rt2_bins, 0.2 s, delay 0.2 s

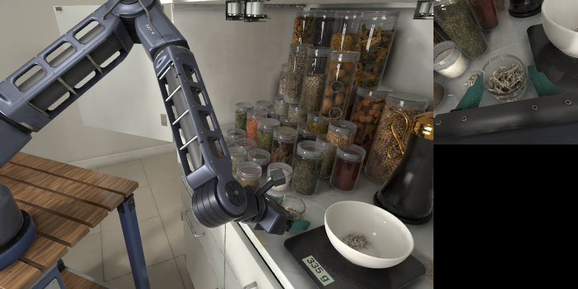R 804 210 26, 54 67 -51, 77 -63 0, 79. Camera 818 -293 453, -33 83 -46, 93 37 0

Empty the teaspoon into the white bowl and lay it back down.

0 125 125 131 128 128 128 72
